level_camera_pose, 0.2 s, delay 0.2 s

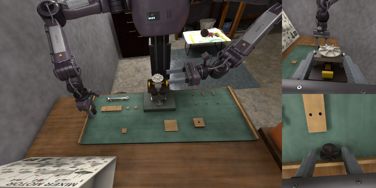R -350 592 445, 0 100 0, -3 0 -100, 48. L 79 422 477, -100 9 3, 3 0 100, 57. Base. Camera 623, -9 74 67, 99 13 0
R412648361500600500497500400048 L520606369400509503503500600057 B500500500

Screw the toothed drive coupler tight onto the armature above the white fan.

R412649361500600500497500400028
